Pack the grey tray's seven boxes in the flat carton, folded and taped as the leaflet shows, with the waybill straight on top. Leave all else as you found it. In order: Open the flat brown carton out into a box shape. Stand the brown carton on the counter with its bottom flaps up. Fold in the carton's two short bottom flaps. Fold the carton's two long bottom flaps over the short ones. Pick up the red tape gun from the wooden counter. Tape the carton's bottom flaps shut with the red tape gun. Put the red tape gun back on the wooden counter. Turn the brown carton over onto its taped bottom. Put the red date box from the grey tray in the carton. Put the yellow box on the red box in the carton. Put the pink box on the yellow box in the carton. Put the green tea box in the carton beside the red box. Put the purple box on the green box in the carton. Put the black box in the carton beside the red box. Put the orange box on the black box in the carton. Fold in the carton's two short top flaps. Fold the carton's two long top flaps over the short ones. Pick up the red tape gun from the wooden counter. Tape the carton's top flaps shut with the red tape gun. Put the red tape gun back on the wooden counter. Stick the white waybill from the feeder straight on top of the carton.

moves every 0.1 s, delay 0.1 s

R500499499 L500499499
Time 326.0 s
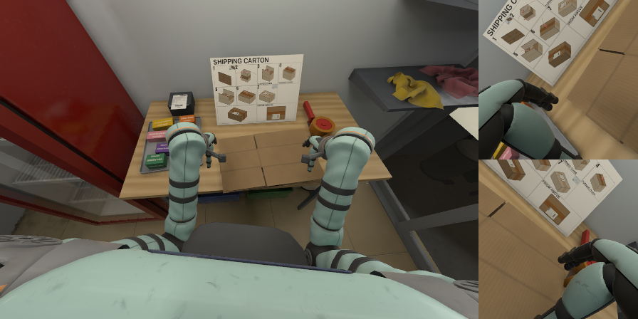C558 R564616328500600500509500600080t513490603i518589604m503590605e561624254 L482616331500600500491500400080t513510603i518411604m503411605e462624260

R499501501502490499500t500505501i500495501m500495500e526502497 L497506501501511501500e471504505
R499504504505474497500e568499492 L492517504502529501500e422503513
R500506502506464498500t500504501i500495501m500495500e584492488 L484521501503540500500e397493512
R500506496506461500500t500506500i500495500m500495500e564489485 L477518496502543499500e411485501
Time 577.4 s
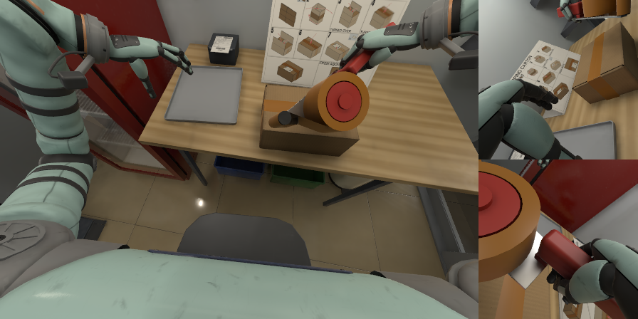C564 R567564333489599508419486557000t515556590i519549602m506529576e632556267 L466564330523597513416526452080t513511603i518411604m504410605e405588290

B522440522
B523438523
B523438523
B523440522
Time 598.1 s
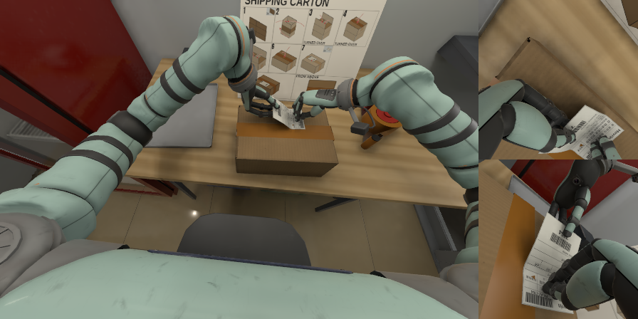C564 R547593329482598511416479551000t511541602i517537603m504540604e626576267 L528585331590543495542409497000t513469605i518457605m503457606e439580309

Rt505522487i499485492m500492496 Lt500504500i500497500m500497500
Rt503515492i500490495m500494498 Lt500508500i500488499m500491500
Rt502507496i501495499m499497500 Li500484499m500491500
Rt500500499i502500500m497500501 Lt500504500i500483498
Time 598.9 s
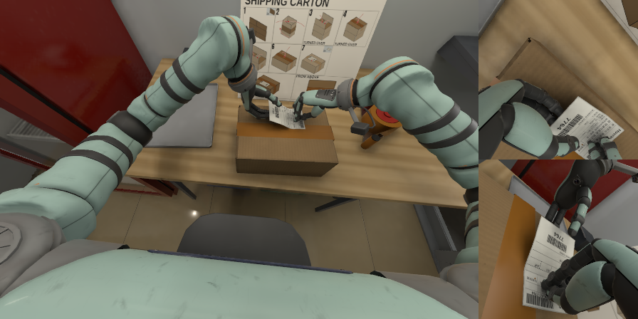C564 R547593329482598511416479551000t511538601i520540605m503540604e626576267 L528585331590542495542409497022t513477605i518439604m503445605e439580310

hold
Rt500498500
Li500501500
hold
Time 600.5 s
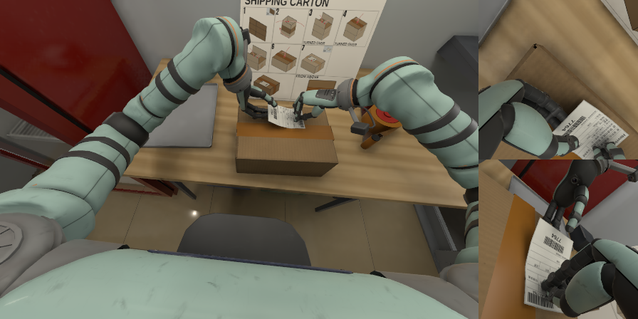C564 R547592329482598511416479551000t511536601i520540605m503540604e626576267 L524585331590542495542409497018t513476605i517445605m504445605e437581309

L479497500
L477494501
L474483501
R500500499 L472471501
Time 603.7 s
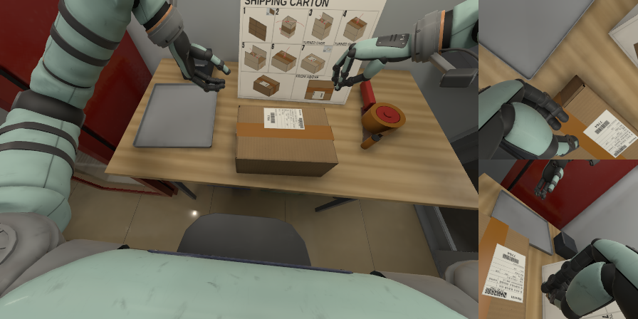C564 R560565328482598511416479551000t509536600i519537604m503542606e632558265 L496563333590543495542409497018t513476605i517445605m503445605e412563307

R501498498t500498501 L497498499t500502500i500498500m500498500
R510497494t499490503i501511503m499511503 L488497496t500508500i500493500m500493500e493503496
R520497490t498471505i502530504m499527504 L479496493t500513500i500487500m500487500
R523496488t500456501i500542500m499543500 L475496492t500517500i500483500m500483500
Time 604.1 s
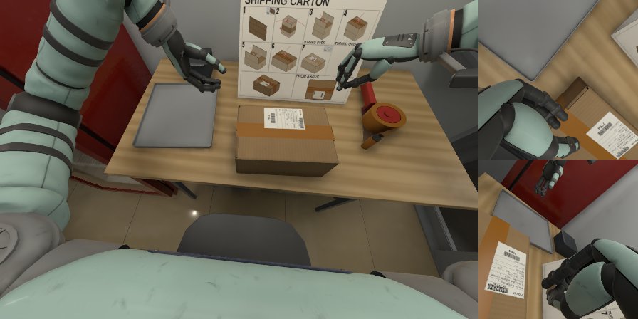C564 R563564326482598510416480551002t508531602i520545606m503547607e633557262 L492562332590542495542409497025t513480605i518441605m503441605e410563305

R523495487t502462499i499538497m501534498 L473496493t500519500i500482500m500482500
R523496488t503476497i498526495 L473496493t500519500i500482500m500482500
R524497489i498514496m501511497 L474496494t500518498i500485499m500482499
R524496489t502497500 L474497494
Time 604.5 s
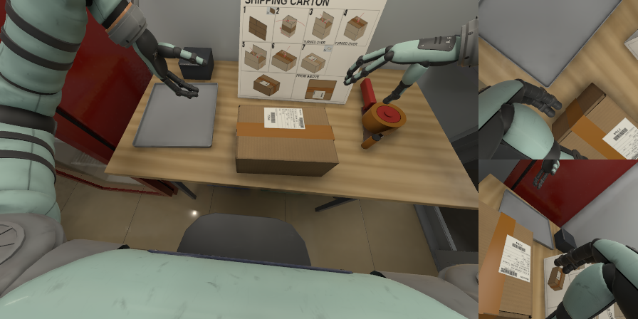C564 R574563322482598511416479551080t510491603i520584606m503585607e637555252 L481561329590542495542409497069t513502605i518419606m503420606e401562300

R522496489 L476497494i500494498
R514497492 L485497495i500497499m500498500
hold
Rt501500500 Lt500501500
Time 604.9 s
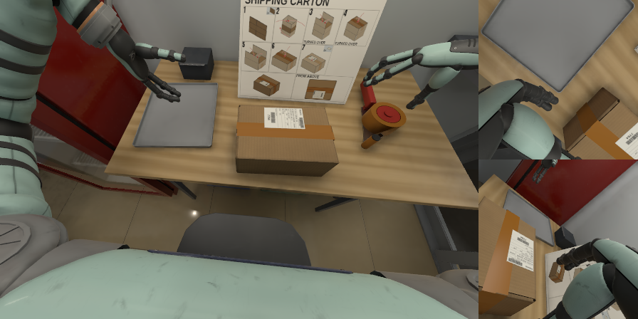C564 R582562318482598511416479551080t511489603i518586605m503590605e639554244 L473560327591542495542409497080t513510603i518412604m503410605e394561294

Rt501501500i499503499
hold
hold
L499498498
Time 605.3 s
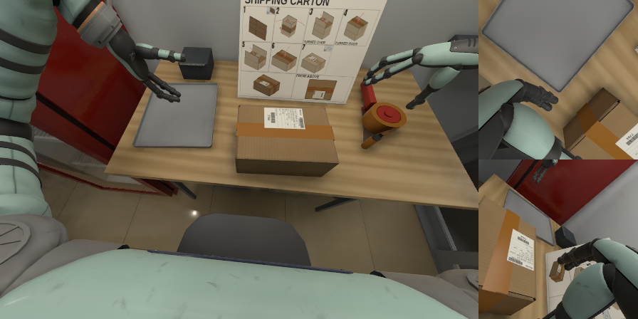C564 R582562318483598510416480551080t512490603i518588605m503590605e639553244 L473560327590542495542409497080t513511603i518411604m503411605e394560293

R499499498 L498498498
hold
hold
L500499499
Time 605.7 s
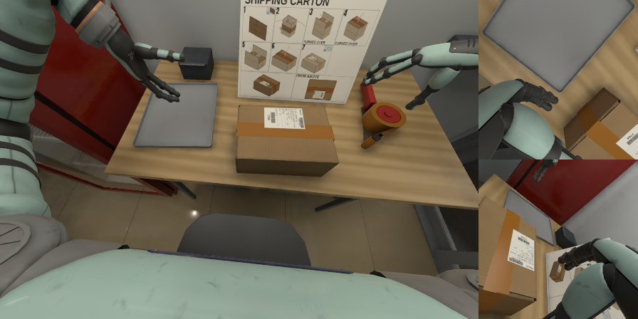C564 R582562318483598510416480551080t512490603i517589604m503590605e639553244 L472560327590542495542409497080t513511603i518411604m503411605e393560293

hold
hold
hold
hold
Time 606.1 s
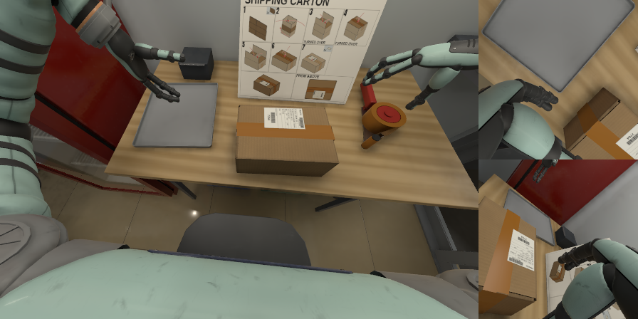C564 R582562318483598510416480551080t512490603i517589604m503590605e639553244 L472560327590542495542409497080t513511603i518411604m503411605e393560293

hold
hold
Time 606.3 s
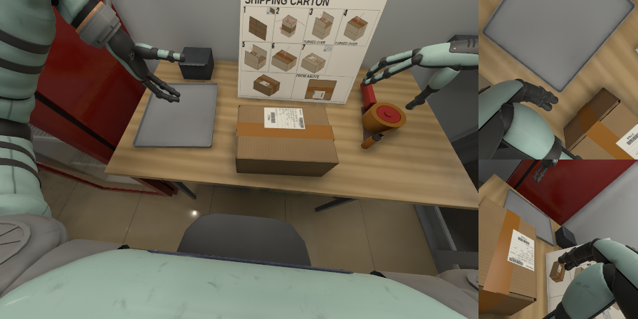C564 R582562318483598510416480551080t512490603i517589604m503590605e639553244 L472560327590542495542409497080t513511603i518411604m503411605e393560293

hold
hold
hold
hold
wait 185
done
